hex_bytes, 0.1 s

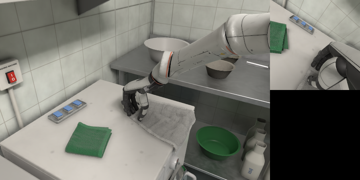R 12 522 722, 0 100 1, -74 -1 68, 32, tips 21 39 177, 30 92 178, 6 92 178, -18 92 173, -39 97 155. Camera 546, 1 49 87, 100 -2 0

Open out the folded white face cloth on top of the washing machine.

8007F1800800800800D4180180F8008007ED8008007ED8008007EC8007FF7ED800
